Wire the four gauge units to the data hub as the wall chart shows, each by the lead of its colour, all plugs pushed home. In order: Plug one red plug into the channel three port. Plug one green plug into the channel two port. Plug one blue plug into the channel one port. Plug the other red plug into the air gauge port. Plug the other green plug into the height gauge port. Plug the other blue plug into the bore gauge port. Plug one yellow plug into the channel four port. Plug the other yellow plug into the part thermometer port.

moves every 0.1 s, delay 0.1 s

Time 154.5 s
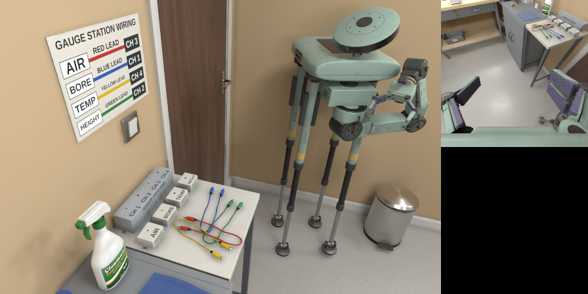C533 R659626501446558439427503568120e732665570

hold
B502501499
B506502497
B512503494
B519505490
B526507487
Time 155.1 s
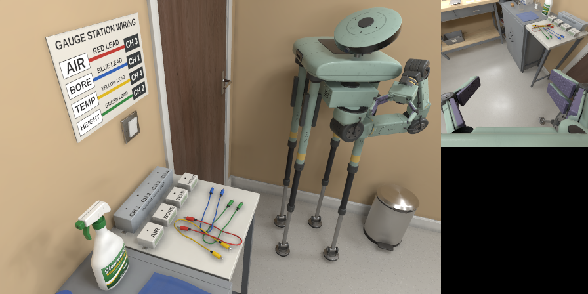C533 R658626496445558440428504569120e733665563

B531509484
B537511481
B542512478
B547513477
B551514474
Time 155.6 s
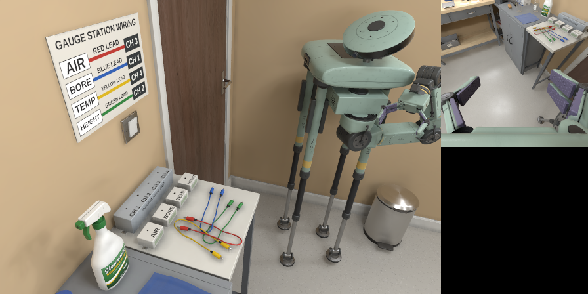C533 R656626474441558444433504575120e735665536

B555515472
B559516469
B563517468
B565517467
B567518466
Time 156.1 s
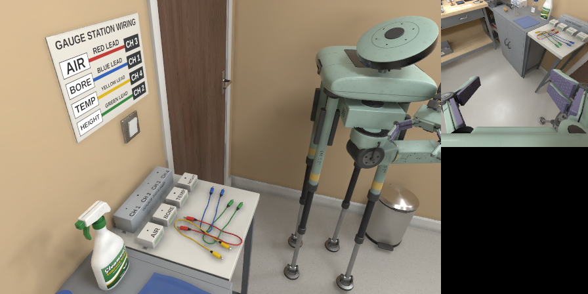C533 R649626441435558452443503582120e735665493

B569519465
B569519465
B570519464
B571518464
B570518465
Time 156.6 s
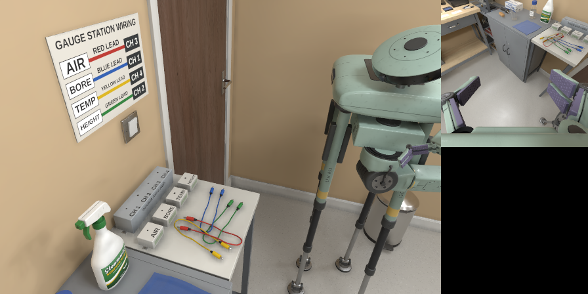C533 R636626403429558461454503589120e728665443

B569518465
B566518466
B565518466
B561517469
B557515471
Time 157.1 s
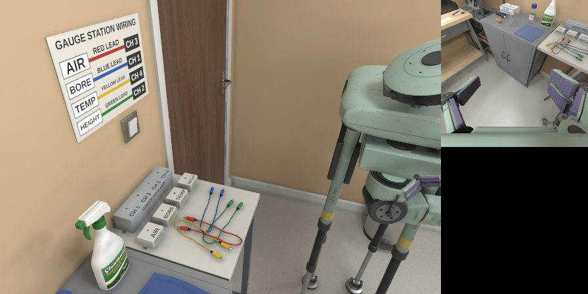C533 R620626369424558470466503594120e716665397

B552514473
B549513475
B545513477
B539511480
B533509483
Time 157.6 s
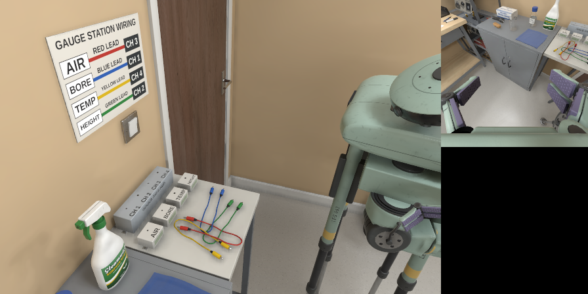C533 R605626347422558478475503597120e704665366

B528508486
B522507489
B516505492
B509503495
hold
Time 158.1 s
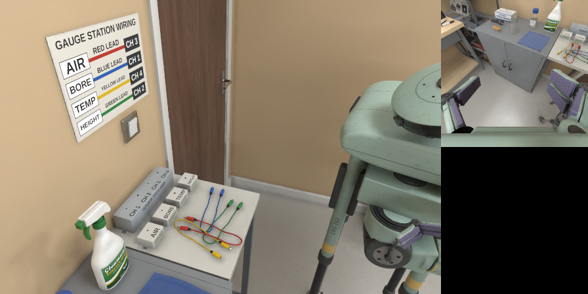C533 R598626338421558481478503598120e698665353

hold
hold
R499500500
R496500502501502500500
R491499506502505501500
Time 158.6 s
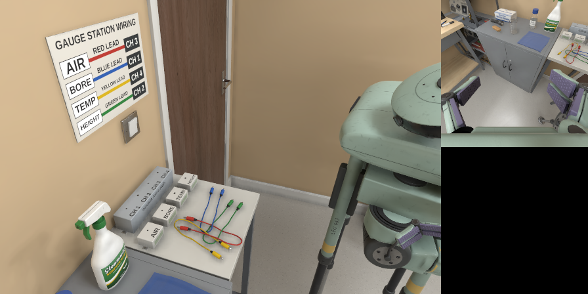C533 R598626338421558482479503598120e697665352

R485497509502508502500e496496490
R480496513503511502500e495492488
R476494519505515503500e494490484
R472492523507517504500e491490481
R469490528509519505500e487487477
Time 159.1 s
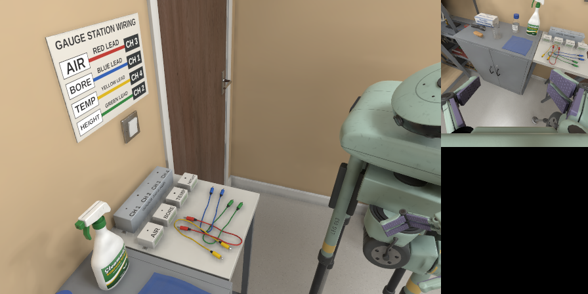C533 R586623347417555505503494600120e694660344

R468487532510521506500e484486474
R467483536512522507500e481484472
R467481538515522507500e479486470
R466477540519523507500e473483467
R466473540521521507500e471482468
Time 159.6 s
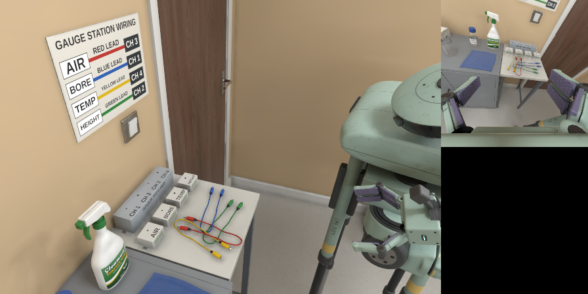C533 R568614366423539551543473586120e683650329

R466470538524519506500e466480469
R463468535526516504500e461480468
R459469529527512502500e457480470
R453471526529509499500e453478472
R446477522529505495500e450476476
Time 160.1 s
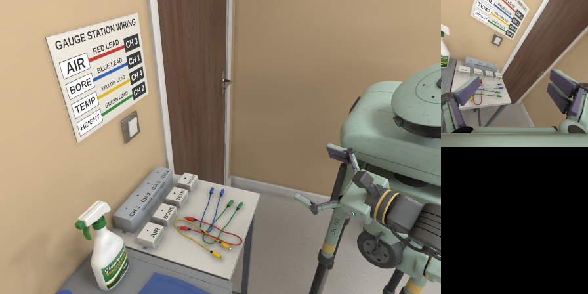C533 R546598384440503580564441550120e660637313

R439488518528500490500e447476481
R431501516525495486500e444476485
R427517515520491482500e443476490
R424532516517487477500e440475495
R429546515512484474500e442477501
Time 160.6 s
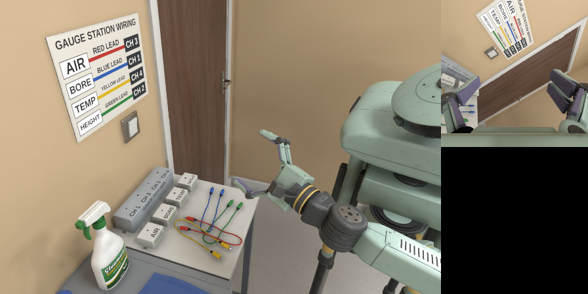C533 R509601394431489571538411524120e629623306

R435556514509482470500e442479505
R442558511509481468500e443482508
R452552508509480469500e446487510
R461540504512478470500e449492512
R469530502516476471500e451496512
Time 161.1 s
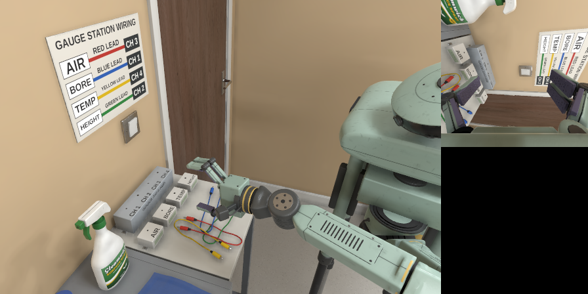C533 R480628399413523545478403507120e599616310

R475520501518475474500e454499513
R480514501520474476500e456502514
R486511501521473478500e457504516
R492510503521471479500e458505517
R497510504519472481500e461505519
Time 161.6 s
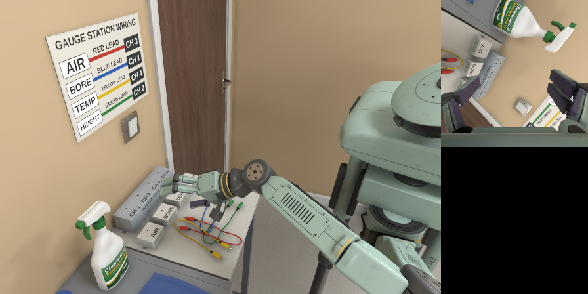C533 R470637400415550517448428454120e576617317

R502511506518472481500e462505521
R506512508516473482500e463505523
R510514511514474481500e463506526
R512515513511476481500e465507528
R512516515509479481500e467507529
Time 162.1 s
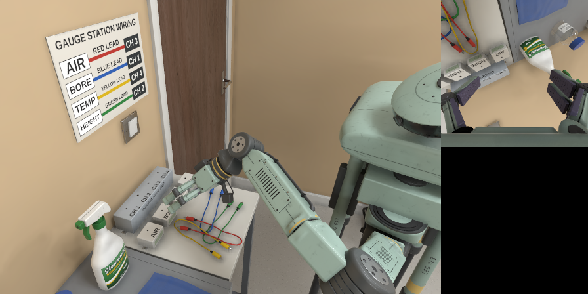C533 R474644404434575497462463415120e556621330

R510518518507483481500e469508530
R509519521505488481500e472509530
R507520523504492481500
R506519524504495482500
R504519524504497483500
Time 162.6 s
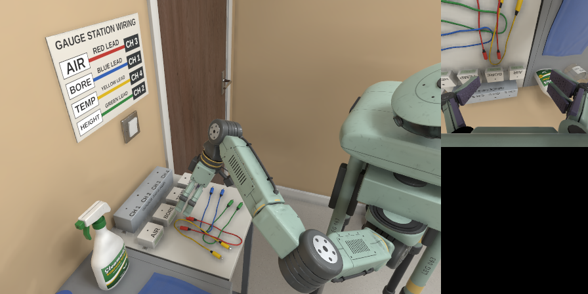C533 R479654416465594494473484405120e542626345

R503517523504499485500
R503515522503500487500e487508520
R502513519503501490500e490504517
R502511516503501492500e492504514
R501509513503501493500e494505511
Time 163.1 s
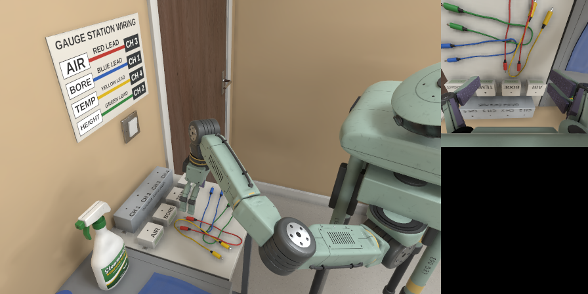C533 R480661427488599500471496404120e535630355

R501506510502500494500
R501503507501500497500
R501502503
R500501501500500500500
hold
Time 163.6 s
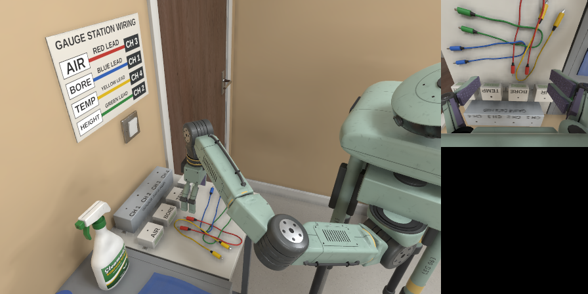C533 R480663430493600502470500404120e533631358

hold
R500502500500500500460
R500504500500501500460
R500509501500501499460
R500512502500501499460
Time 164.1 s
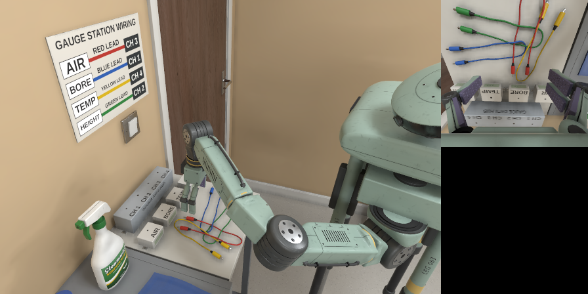C533 R480665430494600502470500405109e533632358

R500513503500501499460
R500513503500501499460
R500513502500501499460
R500513502500501500460e499503499
R499510502500501500460
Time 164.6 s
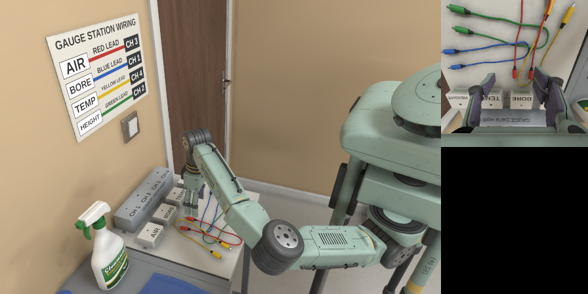C533 R480673432495600502468500405064e532636358

R500506501500501500464
R500503500
hold
hold
hold
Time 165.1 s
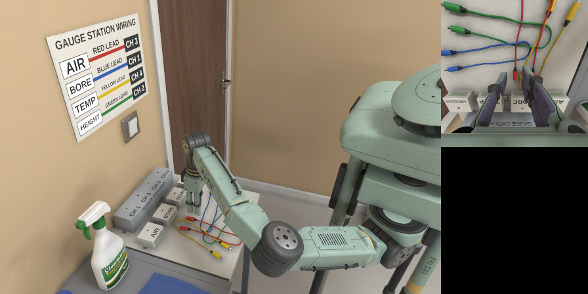C533 R480674432495600502467500406028e531636358

R496513501500499499490
R492526501
R493527501
R497521500
R500515500
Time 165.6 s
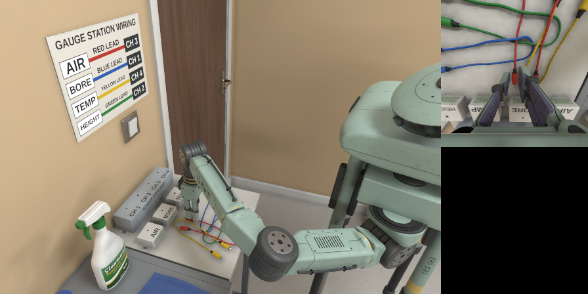C533 R478684432496600502468500405018e530642358

R500511501e500501499
R500506502e500498501
R501501504e499499503
R504499510500500500500
R505500514
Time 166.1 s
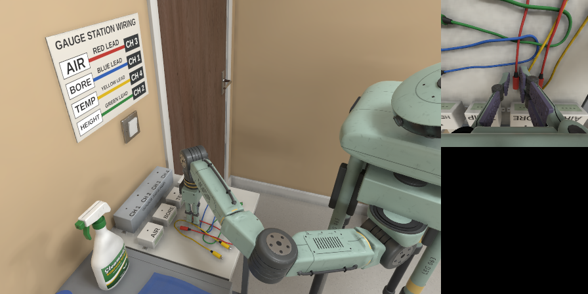C533 R478687434496600502468500405018e529643359

R504502511
R501504504
R500503500
R500502500
R500502500500500500482
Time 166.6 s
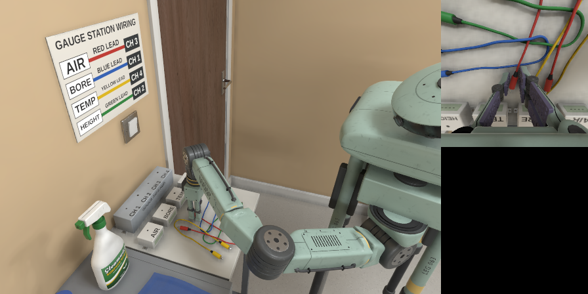C533 R479688437496600502468500405018e529643361

hold
hold
hold
hold
hold
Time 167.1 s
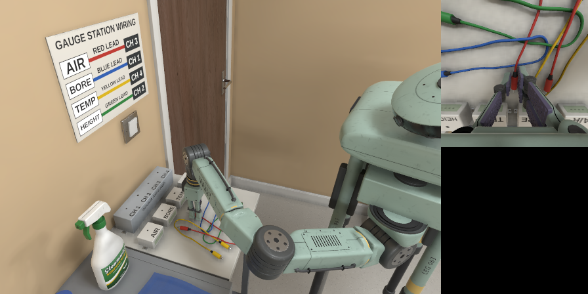C533 R479688437496600501468500405012e529643361

hold
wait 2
R500496500
R500489500500501501500
R500477500502503507500
R500467500504505514500
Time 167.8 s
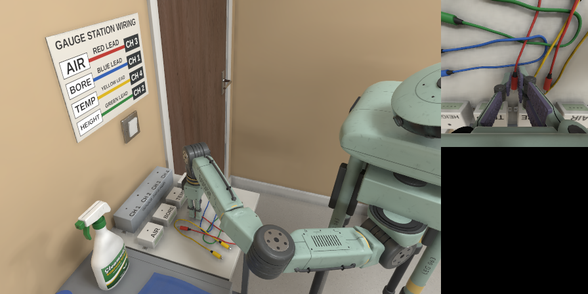C533 R479685437494600502467500406012e530641360

R499462501506510522500e515481473
R497461502506515529500
R494463504503519533500
R491467506500522534500
R487475509495523535500e514496478
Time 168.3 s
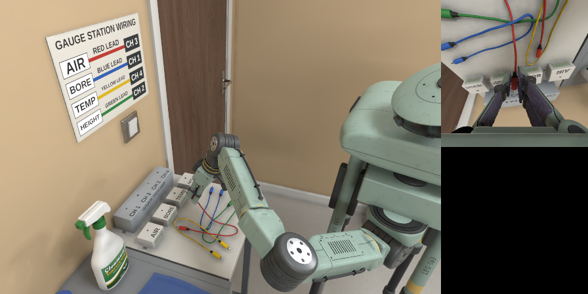C533 R478665439450585517446484417012e538634344

R483483511489523535500e511496484
R479492513484523534500e506498492
R477499514480522533500e502499497
R476503514476520531500e496504503
R475503515472518530500e491512507
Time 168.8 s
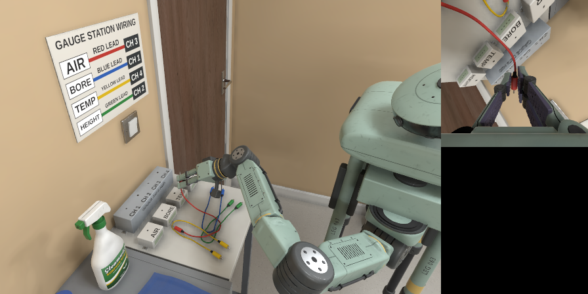C533 R467659445417548529445429456012e541633341

R474504515470515529500e491504513
R474504514468513527500e491502515
R474502515465511526500e489503519
R472503515463510524500e488507519
R472503514462508523500e489504520
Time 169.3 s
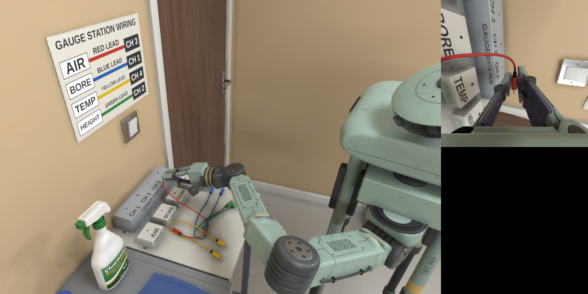C533 R454660454408520532486403521012e535635349

R473503513461507522500e491501521
R475502512461505521500e492500521
R477502510460504520500e493502518
R481503508460503518500e495497518
R484506507461503517500e496498515
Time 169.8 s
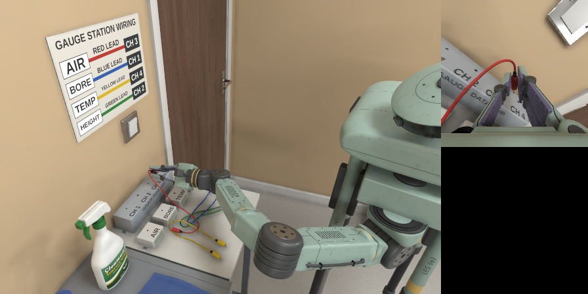C533 R440661460406508533524445580012e531635360

R489508504467502514500e496501511
R493511502474501510500e497505505
R497509500484501506500e498505502
R499506500492501503500e499502501
Re500499501
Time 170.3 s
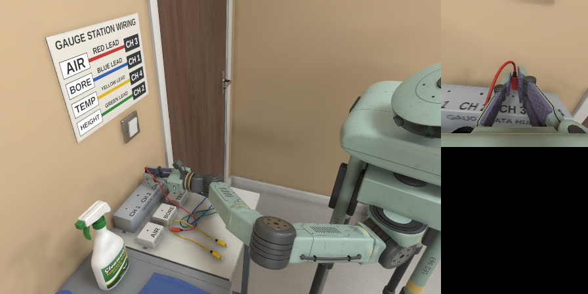C533 R436665462406505533533494594012e530637363

R500501501499500500500
hold
hold
R500501500499500500500
R500502501
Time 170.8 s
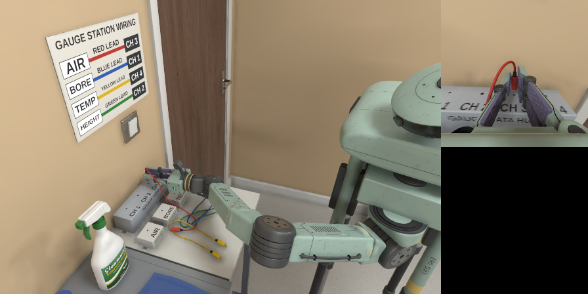C533 R436666462406505533533496594012e530636364

R500504501499500500500
R500506500
R500508500
R500510500
R500513500500500498500
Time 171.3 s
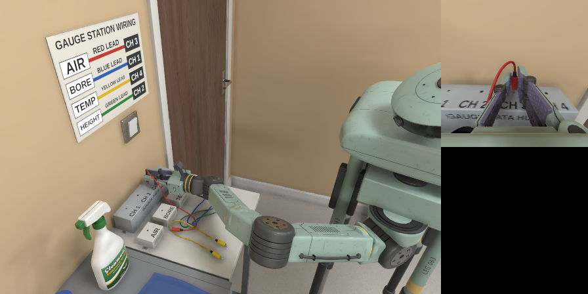C533 R436668463406505533533498594012e529638364

R499515500499500497500
R499516500
R499518500499500496500
R500514500499500496500
R500513500
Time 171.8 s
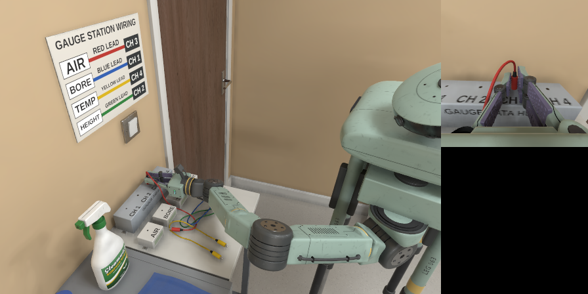C533 R436670463406505533533497594012e529640364

R499507500499501498500
R499502500500501499500
R499501500500500499500
hold
hold
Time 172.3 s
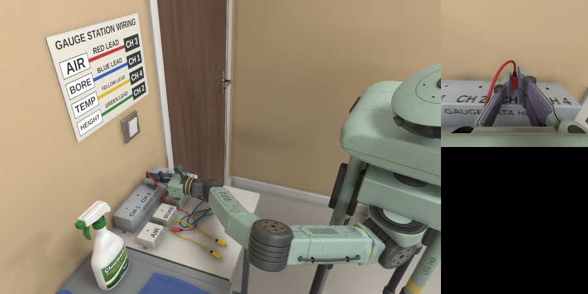C533 R436670463406506533533497594012e529639364

R499501500500500500516
hold
hold
hold
hold
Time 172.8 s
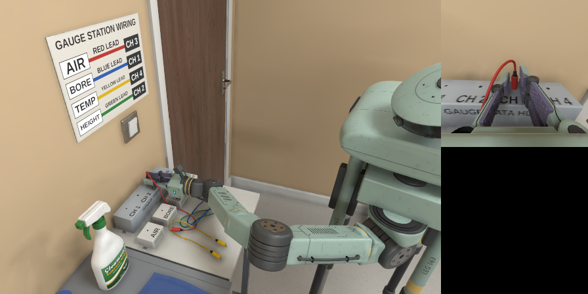C533 R436671463406506533533497594027e529640364

hold
R502499499
R505498498
R509491497
R514481495
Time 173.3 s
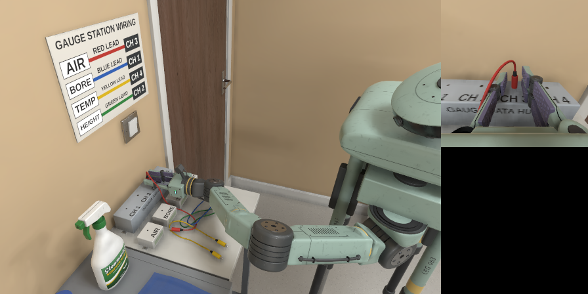C533 R438669462406506533533497594028e530638362

R518473493502500493500e509487484
R520469492505499482500e511489478
R525472491507497472500e510492479
R535480490509496467500e506502483
R546487489509494463516e503507487
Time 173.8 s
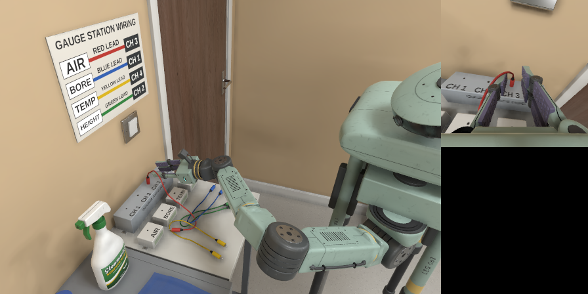C533 R451656457412536532525477594028e534634352

R557494486508491461500e504497494
R564500485506488461500e505488498
R568507484504486462500e504488501
R566515484502484463500e502492503
R564525484499482462500e499498505
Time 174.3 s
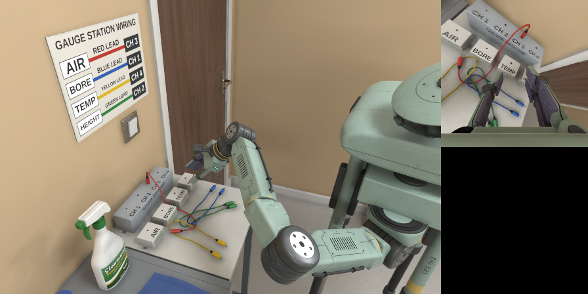C533 R485656449449583524481463591044e537631350

R557533486497481463500e494505509
R545538489494479463500e490509515
R532537492492480466500e488511519
R517530496493484475500e489512517
R506520498495490485500e492509513
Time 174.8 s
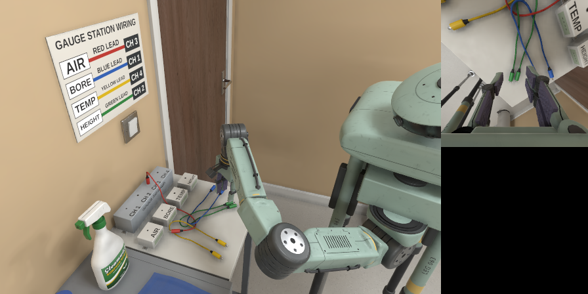C533 R506673444500600507438494578044e533635356

R501510499497496493500
hold
R500501500
hold
hold
R494503500499508501474
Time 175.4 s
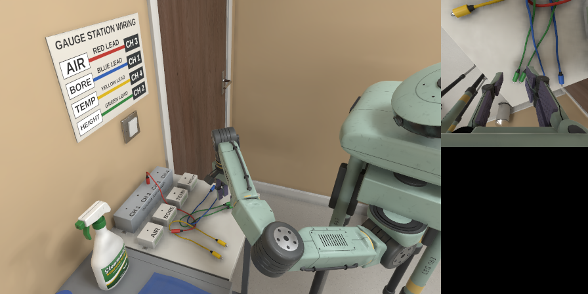C533 R507676444506600505435500576044e532636358

R488506499498517503500
R486512498498520503500
R487517498498519503500e497508502
R493519499499511502500e498507500
R498518501e499507498
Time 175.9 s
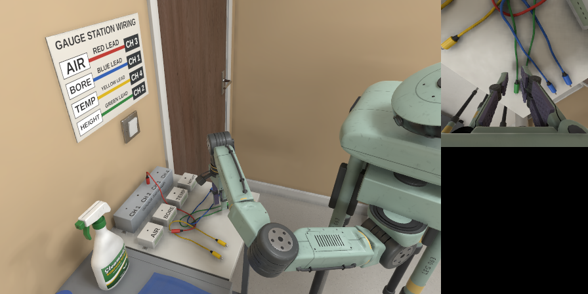C533 R501683443503600500461501592018e530640360

R500516500
R500512500
R500507500
R500505501500500500508
R500502504
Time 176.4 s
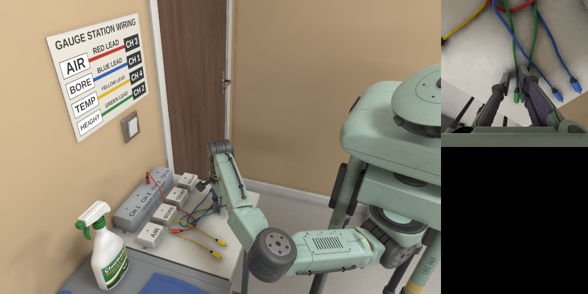C533 R501689443502600501461500592018e529643359

R500501507
R506500507
R512500506
R517500506
R517500506500501500474
